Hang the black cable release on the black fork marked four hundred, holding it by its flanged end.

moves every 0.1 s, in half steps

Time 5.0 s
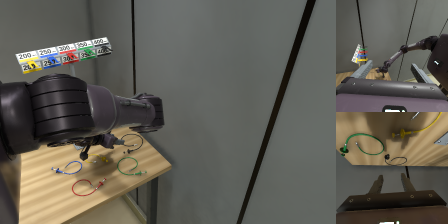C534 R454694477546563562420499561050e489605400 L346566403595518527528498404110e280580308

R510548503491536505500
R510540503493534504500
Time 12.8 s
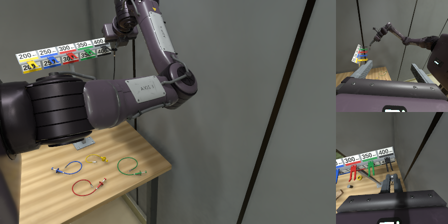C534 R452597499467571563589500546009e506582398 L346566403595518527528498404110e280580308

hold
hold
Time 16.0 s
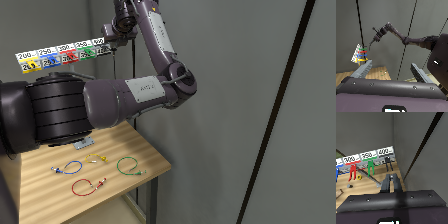C534 R452598499467571563589500546009e506583399 L346566403595518527528498404110e280580308

hold
hold
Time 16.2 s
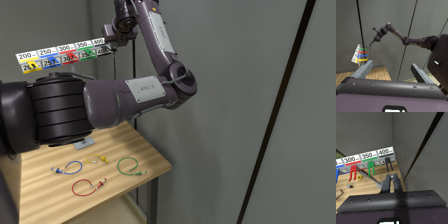C534 R452598499467571563589500546009e506583399 L346566403595518527528498404110e280580308

hold
hold
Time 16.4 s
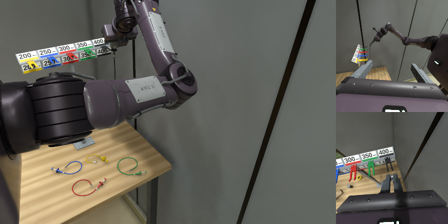C534 R452598499467571563589500546009e506583399 L346566403595518527528498404110e280580308

hold
hold
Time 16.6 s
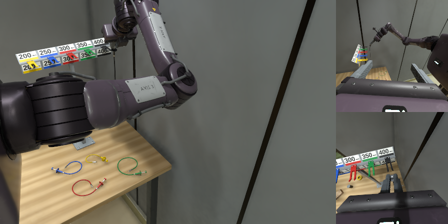C534 R452598499467571563589500546009e506583399 L346566403595518527528498404110e280580308

hold
hold
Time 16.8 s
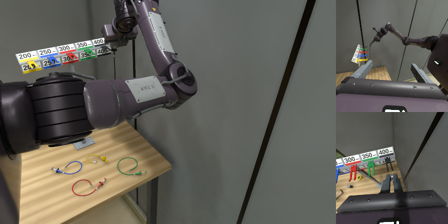C534 R452598499467571563589500546009e506583399 L346566403595518527528498404110e280580308

hold
hold
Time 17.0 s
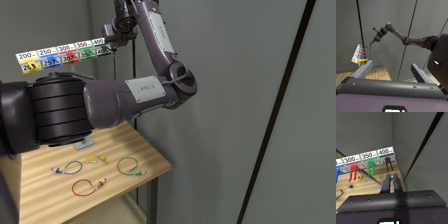C534 R452598499467571563589500546009e506583399 L346566403595518527528498404110e280580308

hold
hold
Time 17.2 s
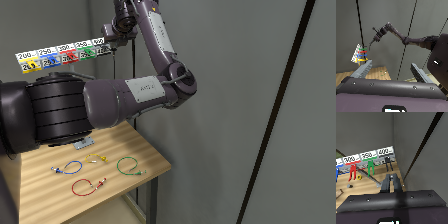C534 R452598499467571563589500546009e506583399 L346566403595518527528498404110e280580308

hold
hold
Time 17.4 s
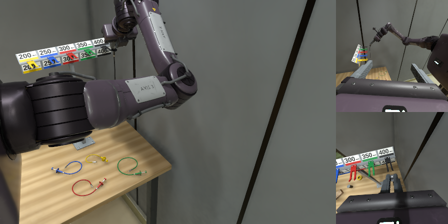C534 R452598499467571563589500546009e506583399 L346566403595518527528498404110e280580308

R490502508
R480506522501500502500
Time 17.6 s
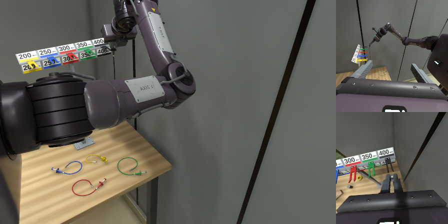C534 R451598501467571562589501546009e505583399 L346566403595518527528498404110e280580308

R477506527
R479502524
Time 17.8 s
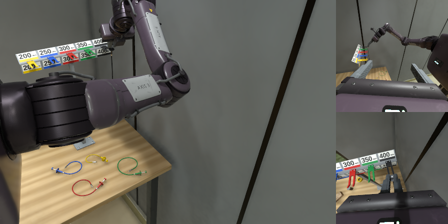C534 R448599505467571562589501546009e502583402 L346566403595518527528498404110e280580308

R480500522
R481500519
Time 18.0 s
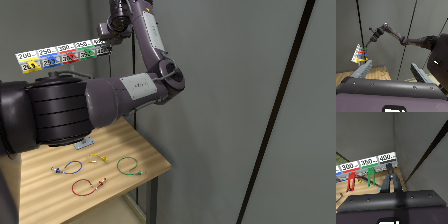C534 R446599507467571562589501546009e499583404 L346566403595518527528498404110e280580308

R484502516
R486504513
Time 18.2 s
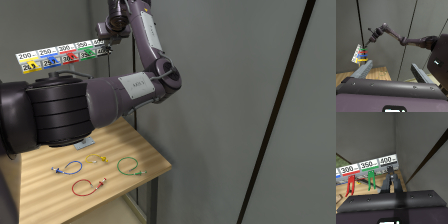C534 R444600509467571563589501546009e497583405 L346566403595518527528498404110e280580308

R491506510
R494508506
